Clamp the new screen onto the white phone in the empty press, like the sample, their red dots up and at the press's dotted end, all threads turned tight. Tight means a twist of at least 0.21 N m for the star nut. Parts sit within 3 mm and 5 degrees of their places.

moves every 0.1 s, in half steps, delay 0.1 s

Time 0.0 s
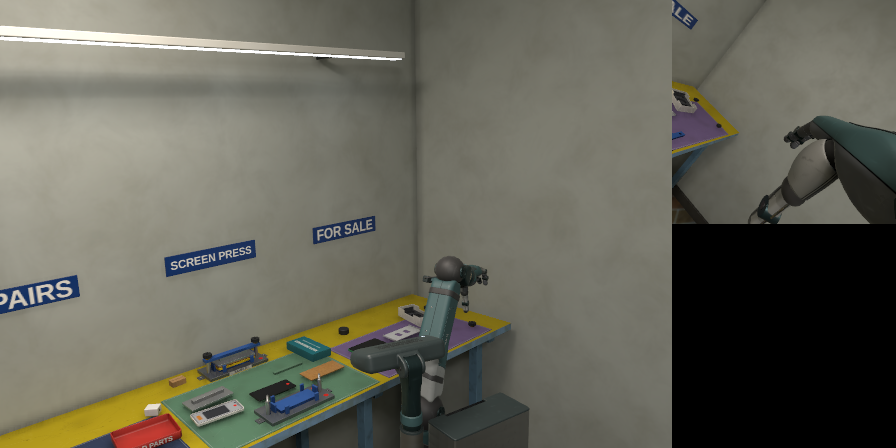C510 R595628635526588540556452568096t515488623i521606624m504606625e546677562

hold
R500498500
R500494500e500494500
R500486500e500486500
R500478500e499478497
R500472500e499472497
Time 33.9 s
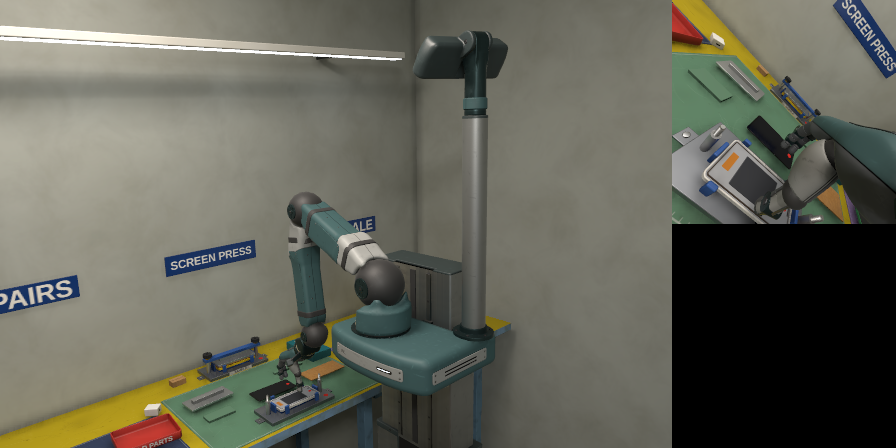C510 R455692639496599514438487577076t515501625i521592626m504593625e475557615

R465460507528498525500t500499500i500501500m500499500
R465462507527498527500i500502500
R463462506527498527500
R465462507527498527500
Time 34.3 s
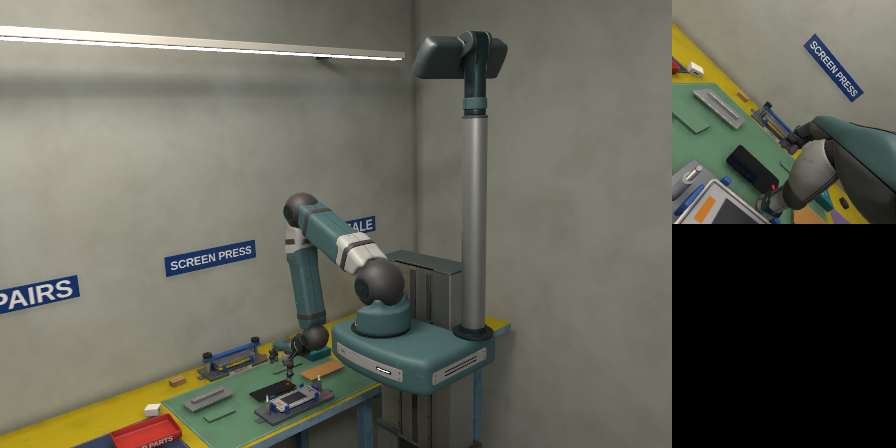C510 R447683641479593532442462572074t515502625i521592626m504592625e473557614

R469468504523498525500
R476476503517498520500
R486488502510498512500
hold
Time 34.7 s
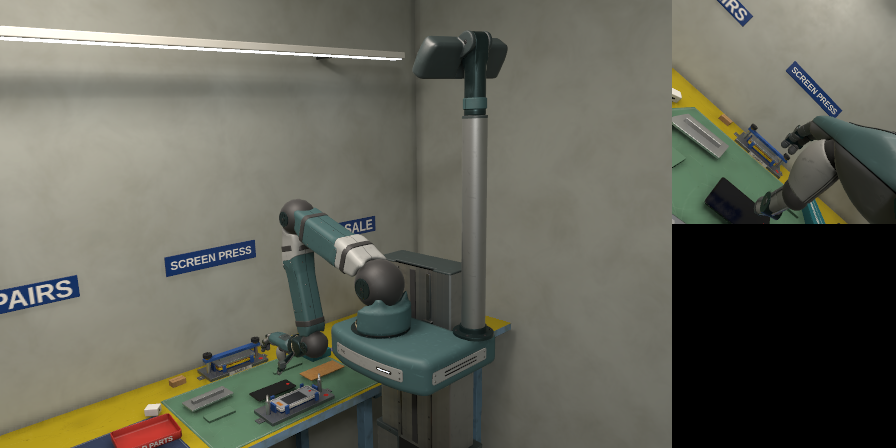C510 R441677642465583544448444564076t515501625i521592626m504592625e469561613

hold
R501500498
B499500500
B491500500
B480500500
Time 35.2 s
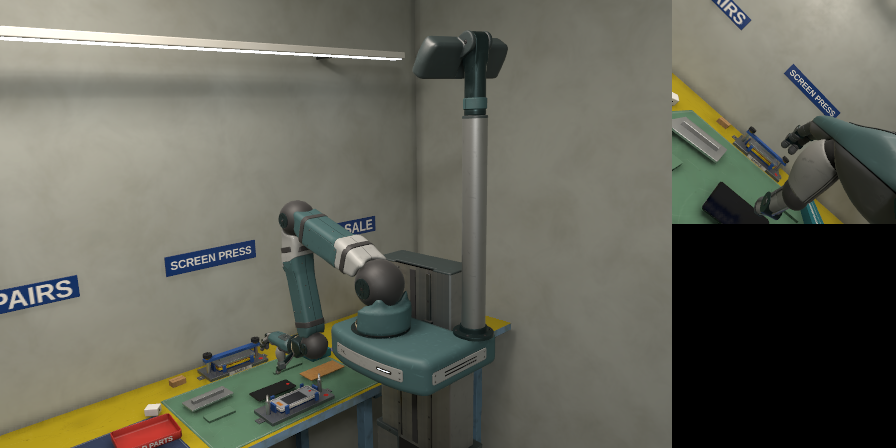C510 R441677642464582544448443564076t515501625i521592626m504592625e469562613

B473500500
B478500500
hold
hold
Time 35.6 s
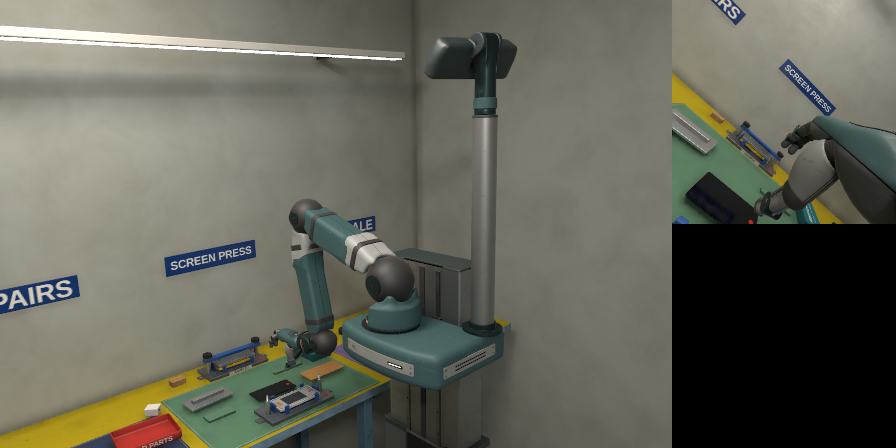C510 R447677648464582544448443564076t515501625i521592626m504592625e476562619

hold
hold
hold
hold
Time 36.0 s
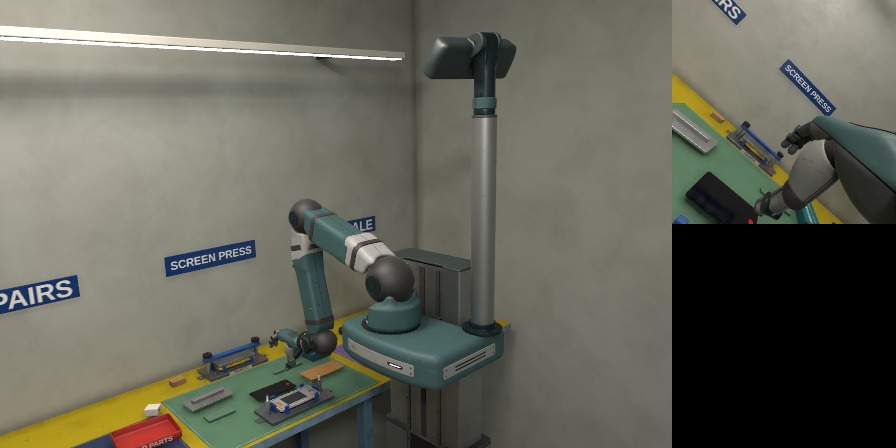C510 R447677648464582544448443564076t515501625i521592626m504592625e476562619

hold
hold
hold
R494508508494500495500
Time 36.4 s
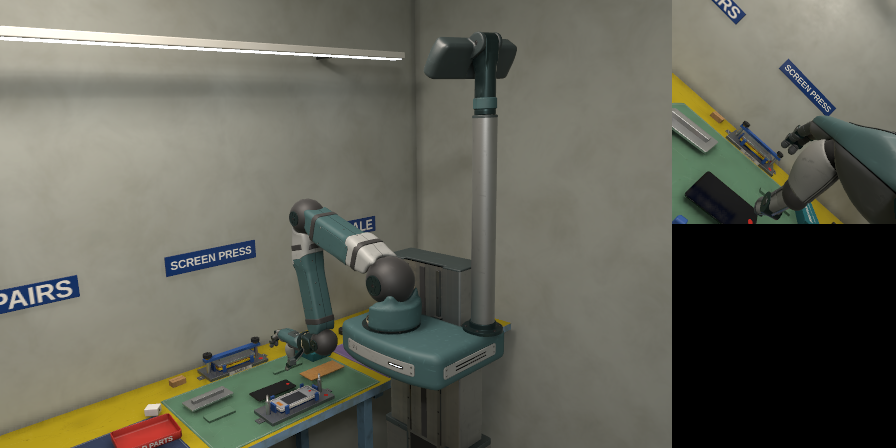C510 R447677648464582544448443564076t515501625i521592626m504592625e476562619

R486518515488500489500
R478526525480500483500
R475530532474500480500
R473532536473500477500
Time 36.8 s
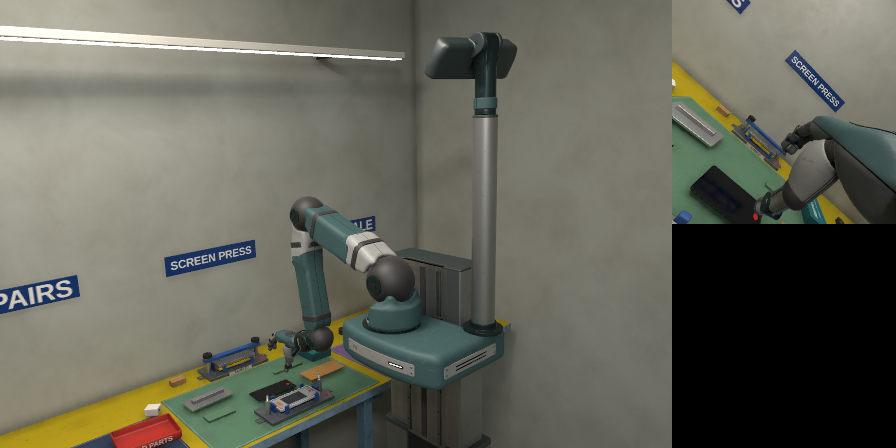C510 R445680651470588538445452568076t515501625i521592626m504592625e476560618

R472534533473500477500
R473538531473500477500
R476544530473500477500
R481560524475500478500
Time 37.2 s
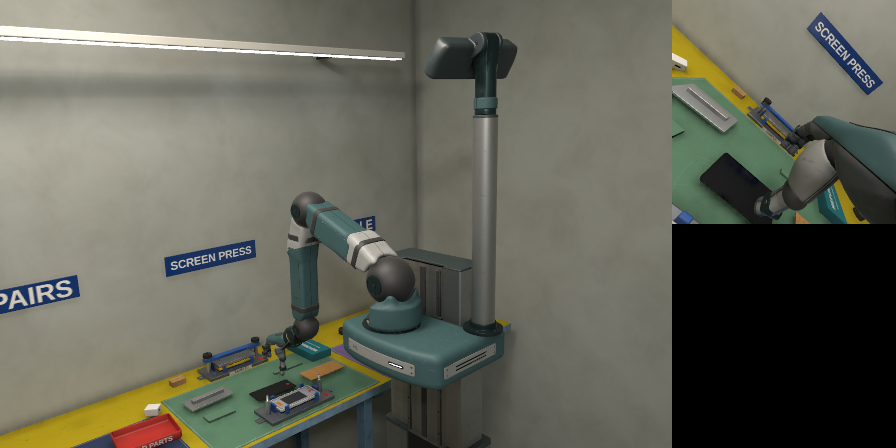C510 R440688657484597520439474575076t515501625i521592626m504592625e477557617

R487574516476500481500
R494574508480500486500
R498564504488500492500
R500550500496500496500
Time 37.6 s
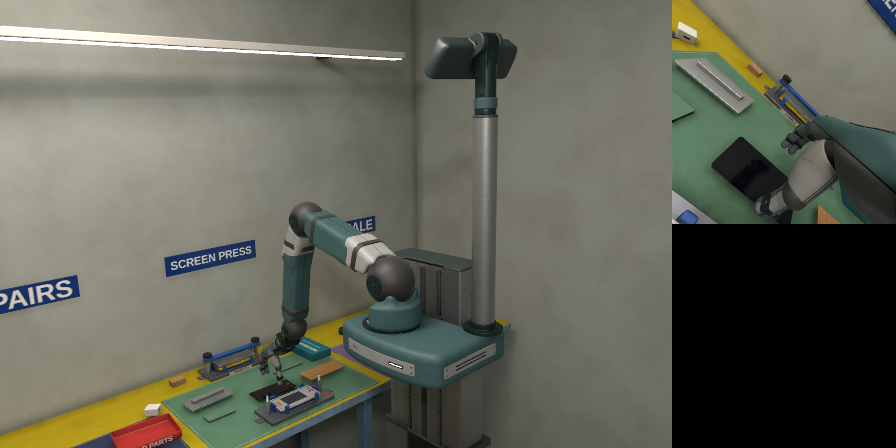C510 R438702660497600503437496577076t515501625i521592626m504592625e475566620

R500538500
R500524500500500500500
R500516500
hold
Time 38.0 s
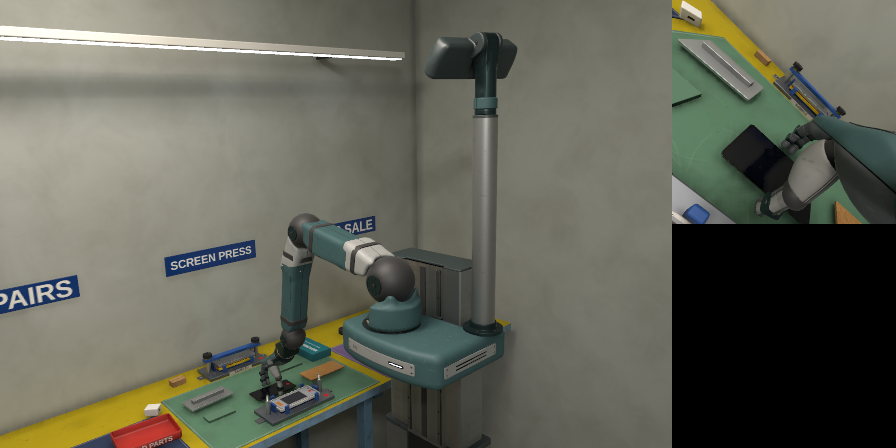C510 R437710660499600501437499577076t515501625i521592626m504592625e474573621

hold
hold
Rt500504500i500496500m500495500
hold
Ri500496500m500495500
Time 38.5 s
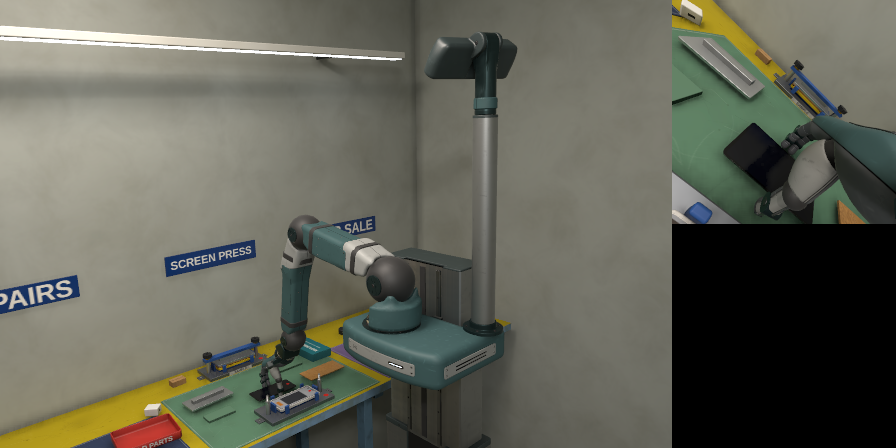C510 R438711660499600501437499577075t515501625i521592626m504591625e474574622

Rt500504500i500496500m500495500
Rt500504500i500496500m500495500
Rt500504500i500496500m500495500
Rt500504500i500496500m500495500
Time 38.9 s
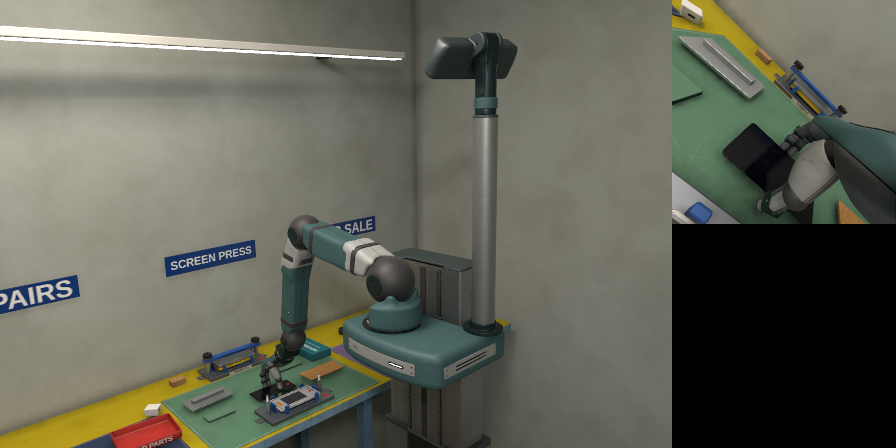C510 R438711660499600501437499577066t515504625i521586626m504585625e474574622

Rt500499500i500495500m500501500
Rm500501500
Rt500502500i501500500m500499500
Rt500508500i500498500m500497500
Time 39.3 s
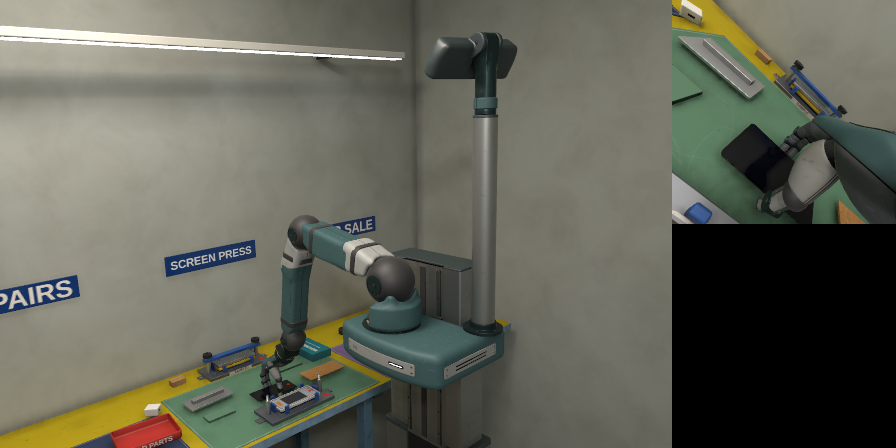C510 R438711660499600501437499577064t515504624i521583626m504584625e474574622

hold
hold
Rm500497499
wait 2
R500498500
R500490500
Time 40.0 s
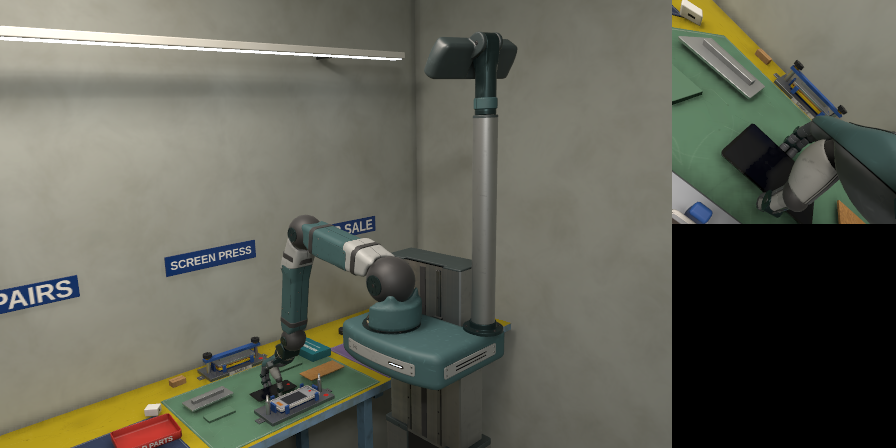C510 R438711660499600501437499577063t515505624i521583626m504583625e474574622

R500478500
R500460500
R500446500
R500440500
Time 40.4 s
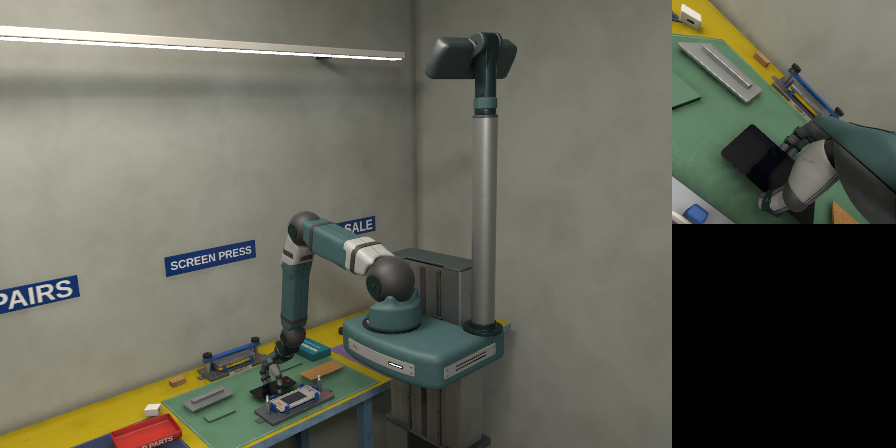C510 R438708660499600501437499577062t515505624i521583626m504583625e474570621

R500446500
R500468500
R500488500
hold
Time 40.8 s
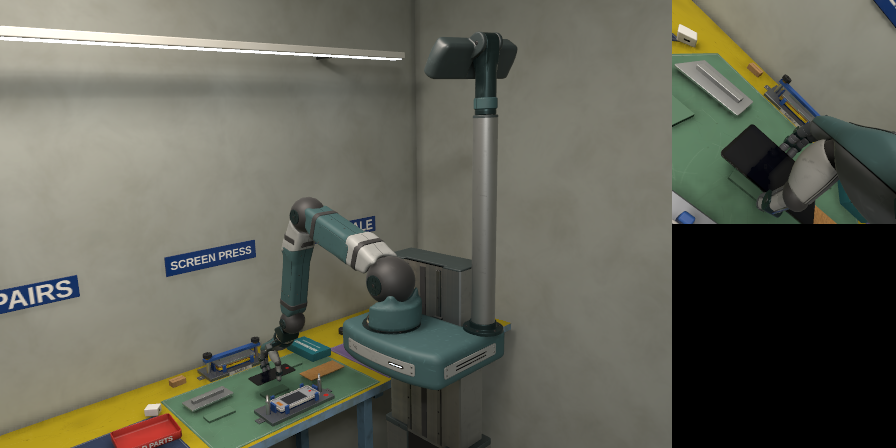C510 R438697660499600501437498577062t515505624i521583626m504583625e476561619

R500500500
R500498500
R500484500
R500468500
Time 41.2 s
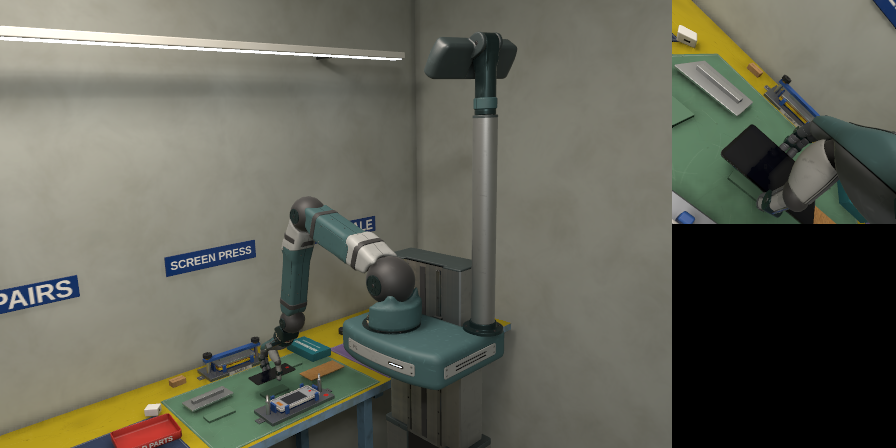C510 R438697660499600501437499577062t515505624i521583626m504583625e476560619

R501456498
R501454498
R500462500
R500476500
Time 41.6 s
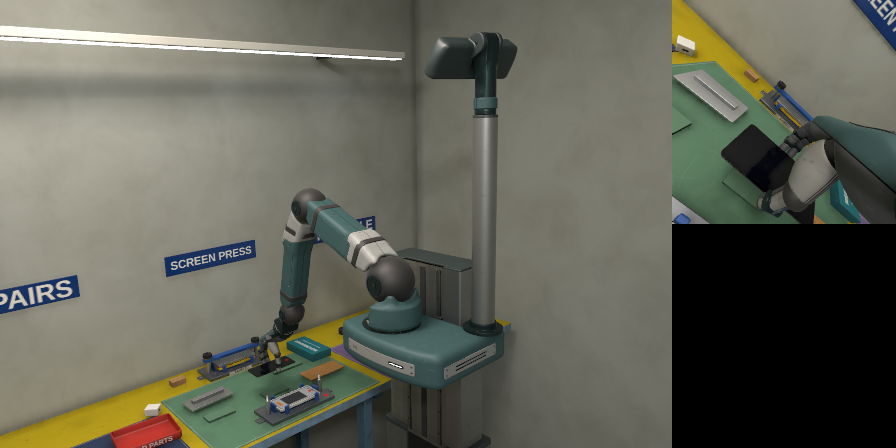C510 R438689660499600501437498577062t515505624i521583626m504583625e478554616

R500488500
hold
hold
hold
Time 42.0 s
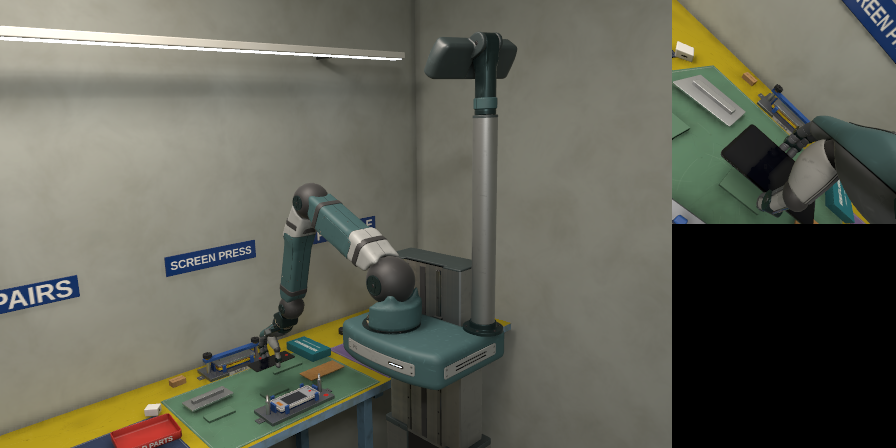C510 R438686660499600501437499577062t515505624i521583626m504583625e479551615

B496500500
B486500500
B475500500
B472500500
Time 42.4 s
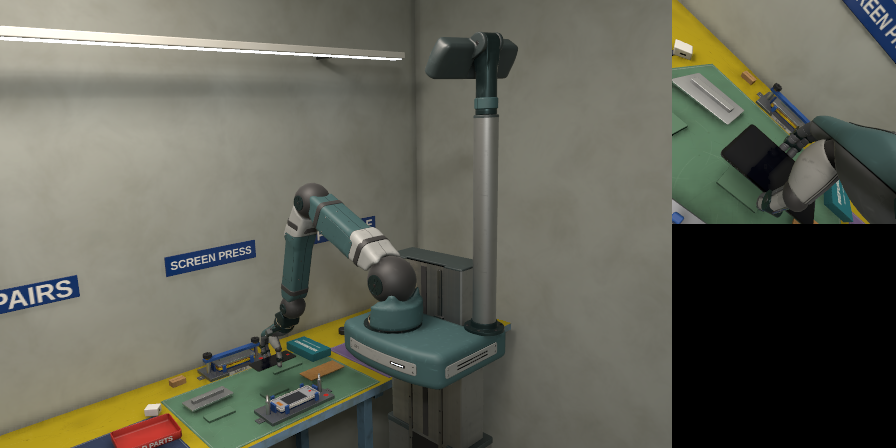C510 R440686662500600501437499577062t515505624i521583626m504583625e480551616

B481500500
hold
hold
hold
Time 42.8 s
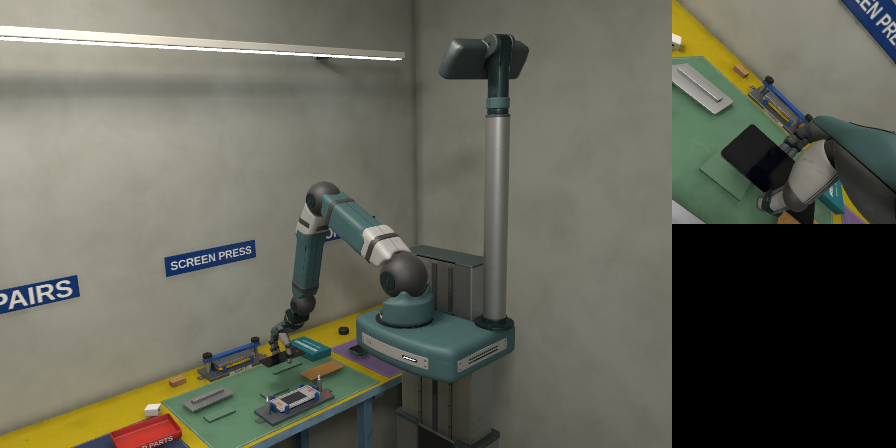C510 R446686667499600501437499577062t515505624i521583626m504583625e487551622

hold
hold
hold
hold
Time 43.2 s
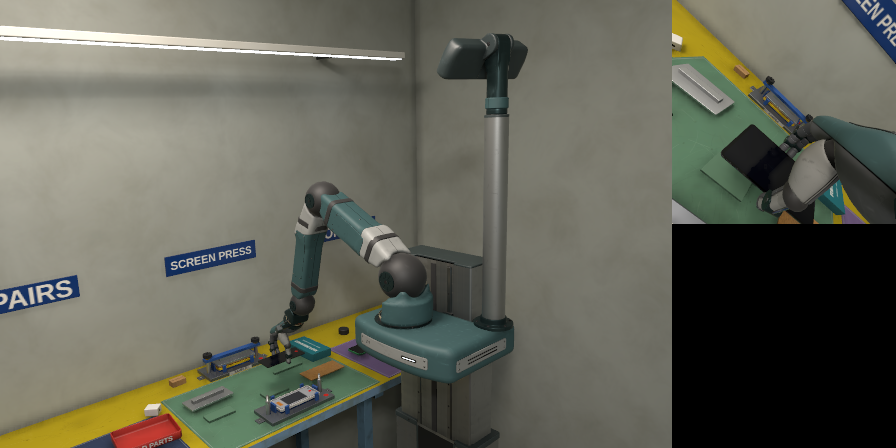C510 R445686666499600501437499577062t515505624i521583626m504583625e486551621

hold
hold
R508500479
R515500456499498502500
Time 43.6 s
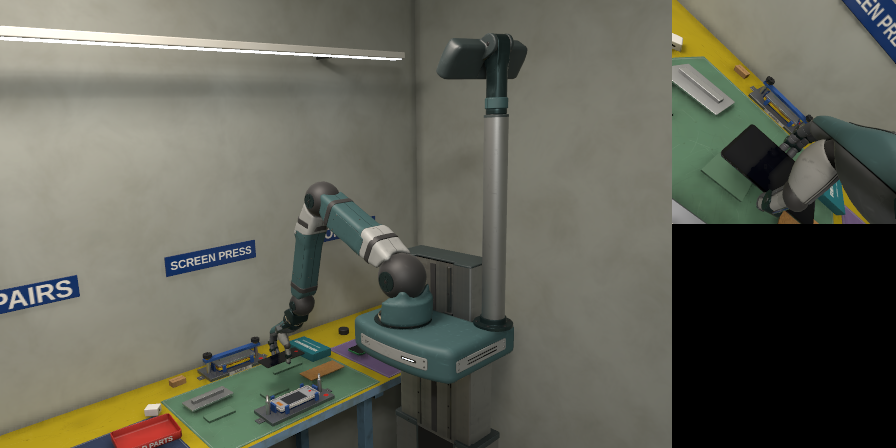C510 R445686666499600501437498577062t515505624i521583626m504583625e486551621

R525500434
R533500422499498502500
R535500417497498501500
R537504418497498501500
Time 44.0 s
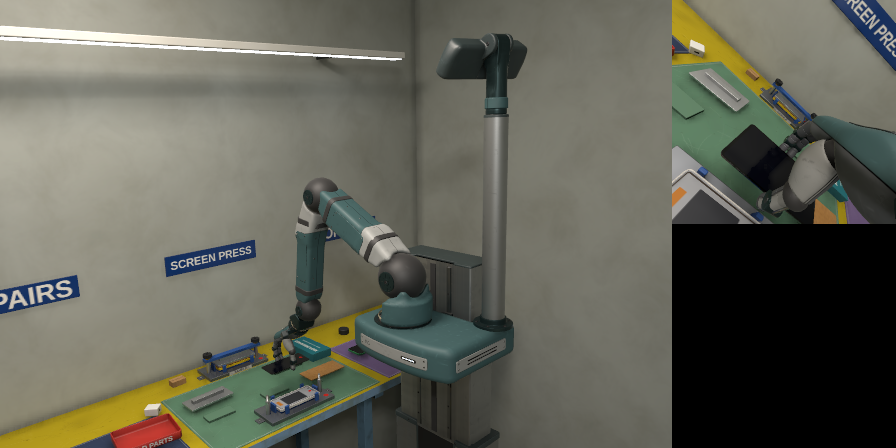C510 R451686652498600501436498576062t515505624i521583626m504583625e486548619

R533522427497498501500
R527542442499498502500t501506500i500497499m500497500
R515556467
R505560487
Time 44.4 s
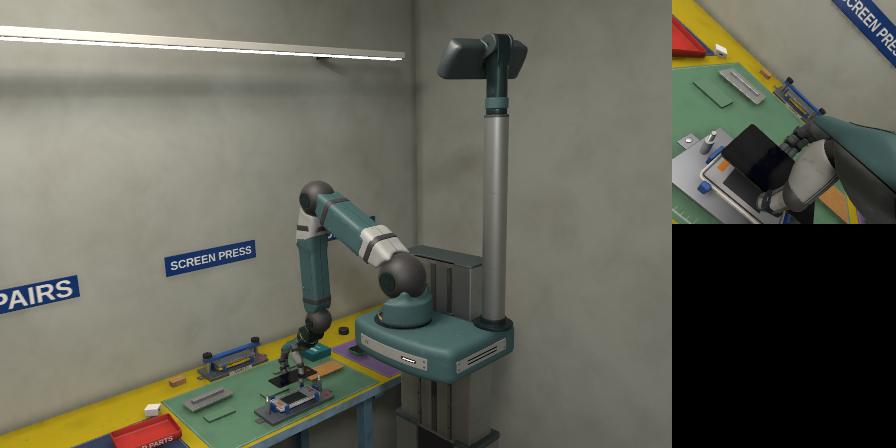C510 R457691639496600500434498576062t515505624i521583625m504583625e483550618

R501550498498500499500
R500534500
R500516500
hold
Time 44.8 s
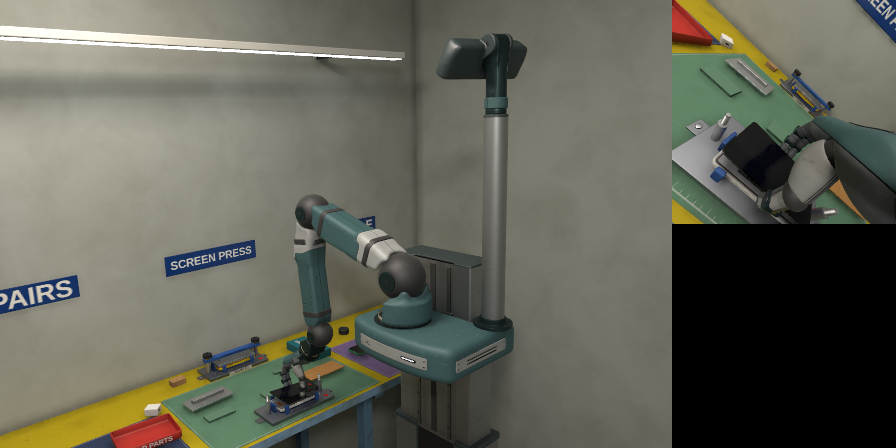C510 R457700638497600499434499576062t516505624i521583625m504583625e480559621

hold
hold
R500500500501496498500
R501498498502494496500
R501498498503492495500
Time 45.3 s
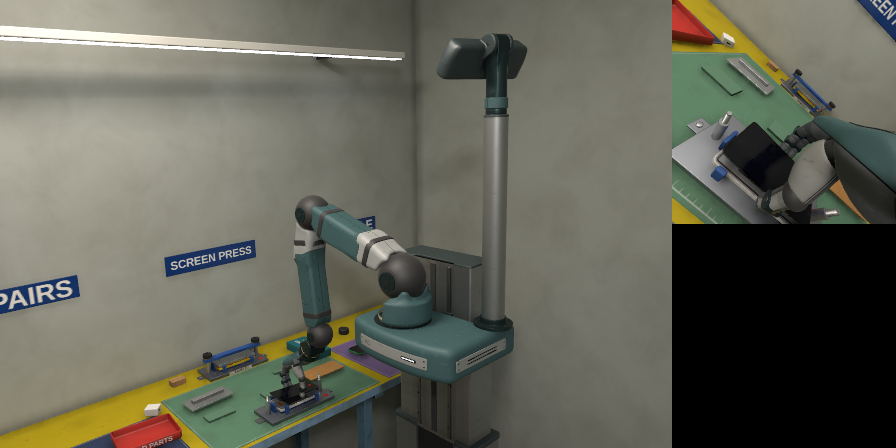C510 R457701638498600499433499575062t516505624i521583625m504583625e479560621

R501498498502494496500
hold
hold
R500506500
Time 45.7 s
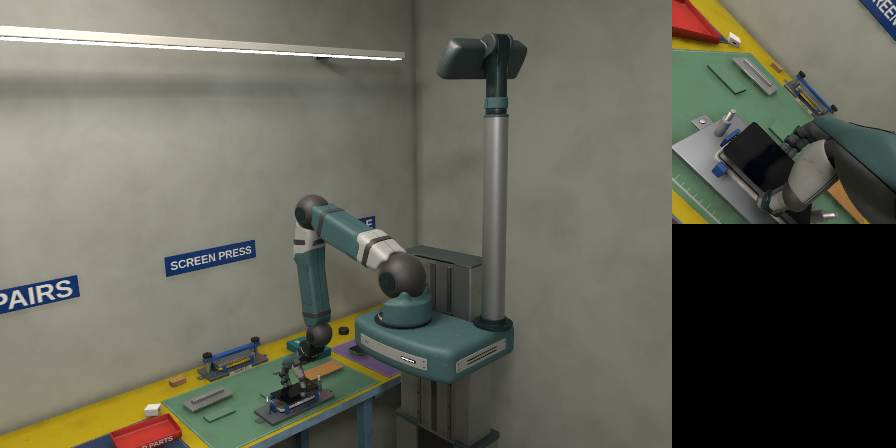C510 R457700638500600500431500572062t516505624i521583625m504583625e479559621

R500514500
R500516500
R499514502t499506500i500497501
R499510502
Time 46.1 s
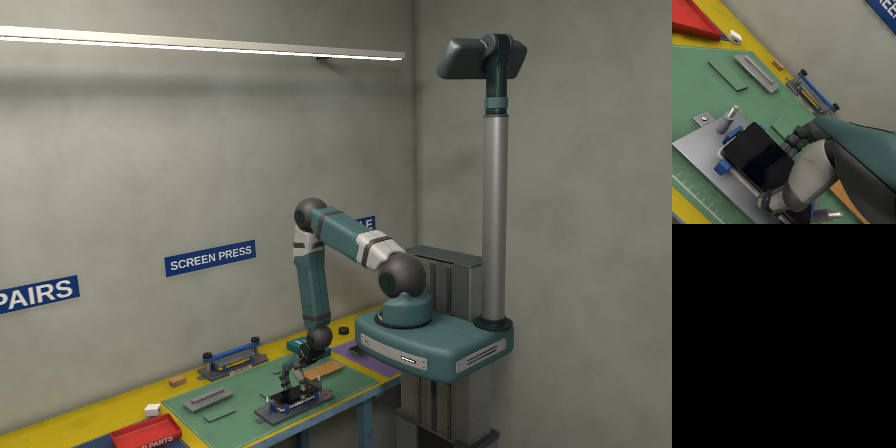C510 R458702638500600500431500572062t516505624i521583625m504583625e479562621

R500508500
hold
R500502500
hold
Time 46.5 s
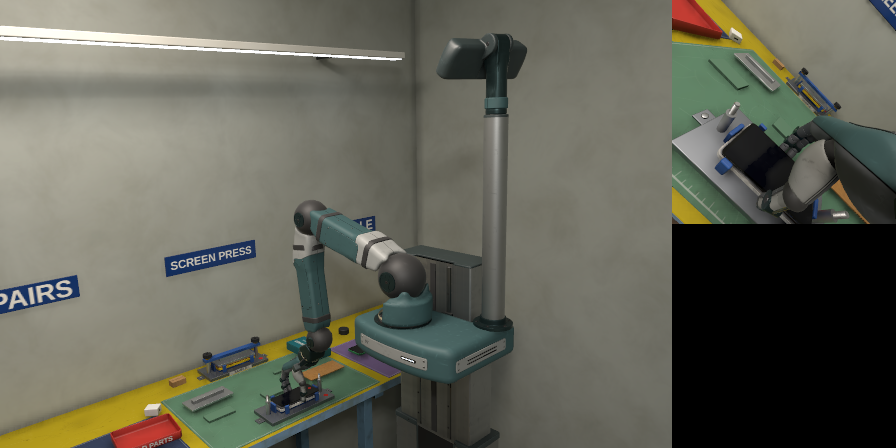C510 R457704638500600500431500572062t515506624i521583626m504583625e478563622

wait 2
R501492498
R501484498
R500480500
R500482500
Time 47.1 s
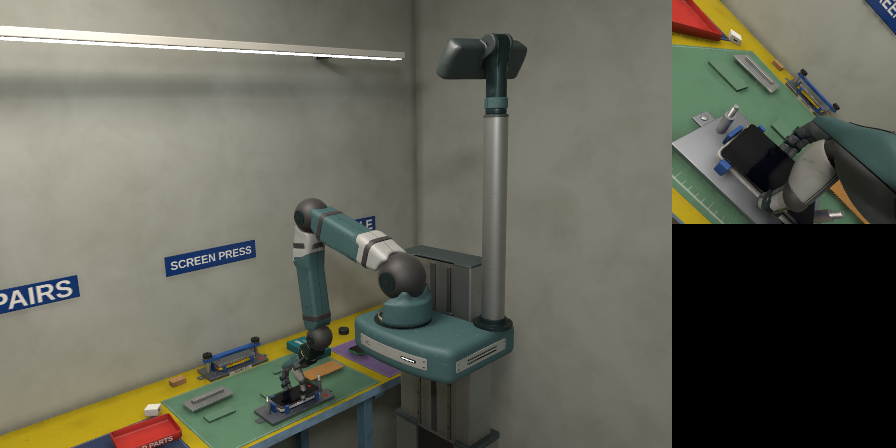C510 R457702638500600500431500572062t515506624i521583626m504583625e479562621

R500488500
R500494500
hold
hold
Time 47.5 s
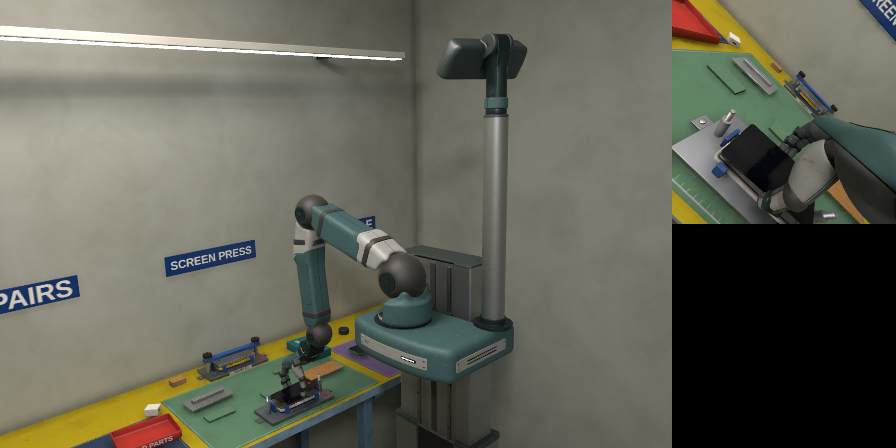C510 R457700638500600500431499572062t515506624i521583626m504583625e479560621

R500500500501502503500
R500500500500504504500
R500502500500506504500
R500502500498506504500
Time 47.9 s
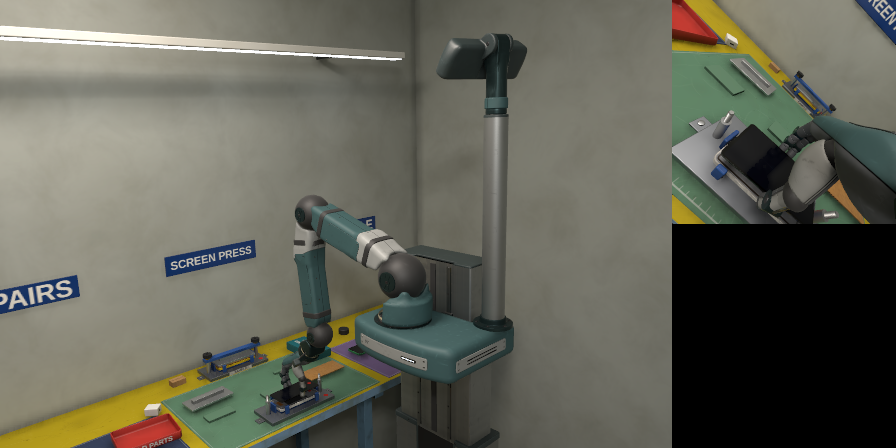C510 R457700638498600501432498574062t515506624i521583626m504583625e479560621

hold
hold
R500504500
R500512500
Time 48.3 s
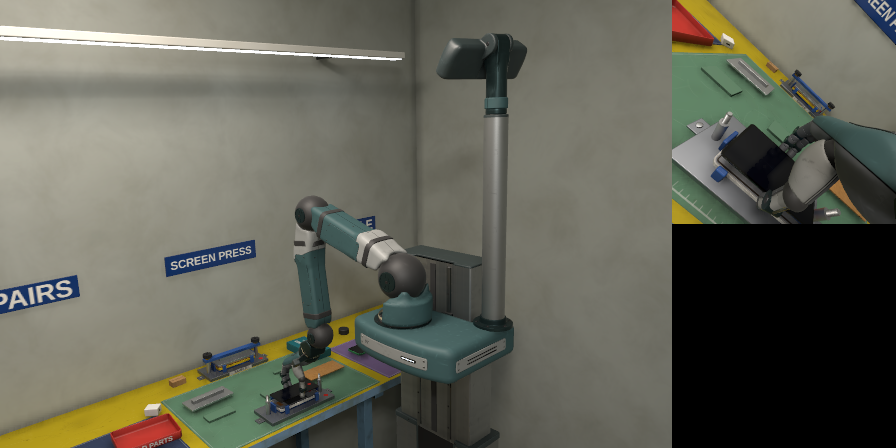C510 R457700638497600500434498575062t515506624i521583626m504583625e479560621

R498516499
R498514499
R500510500
R500506500
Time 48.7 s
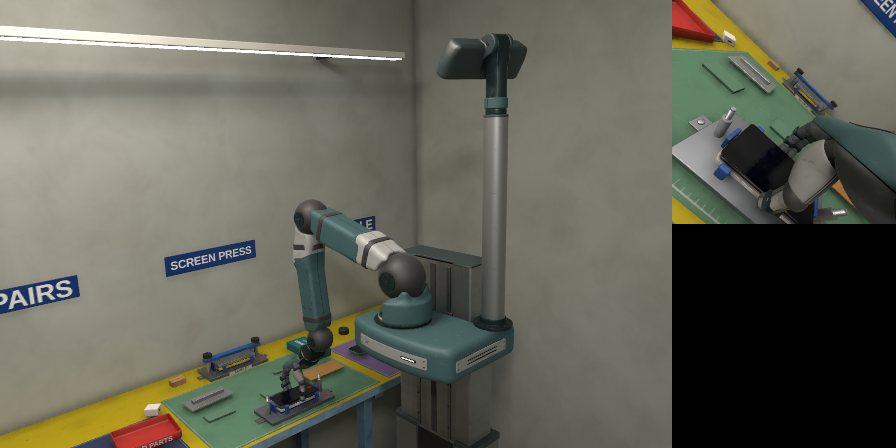C510 R457703638497600500434498575062t515506624i521583626m504583625e478563622

R500504500
hold
R500502500
hold
